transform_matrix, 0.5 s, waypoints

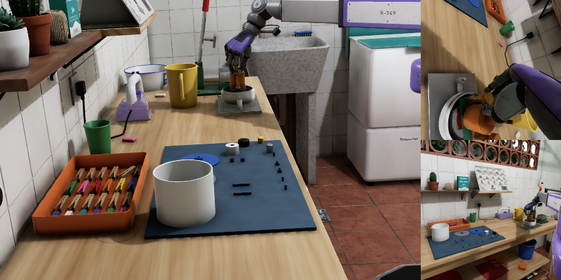R 356 -666 143, -1 -28 -96, 98 21 -7, 17, tips 14 31 122, 24 64 123, 6 62 123, -8 29 71, -16 30 62. Base. Camera 1371 894 513, -47 -82 -32, -86 51 -6
matrix: -0.217 0.976 -0.012 0.356 0.939 0.205 -0.276 -0.666 -0.267 -0.071 -0.961 0.143; gripper: 0.017; thumb: 0.014 0.031 0.122; index: 0.024 0.064 0.123; middle: 0.006 0.062 0.123; ring: -0.008 0.029 0.071; little: -0.016 0.030 0.062
base: 0.000 0.000 0.000

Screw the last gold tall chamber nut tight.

matrix: 0.658 0.712 -0.245 0.357 0.702 -0.698 -0.143 -0.666 -0.273 -0.078 -0.959 0.143; gripper: 0.001; thumb: 0.017 0.050 0.115; index: 0.023 0.054 0.121; middle: 0.006 0.053 0.119; ring: -0.008 0.028 0.065; little: -0.016 0.030 0.058
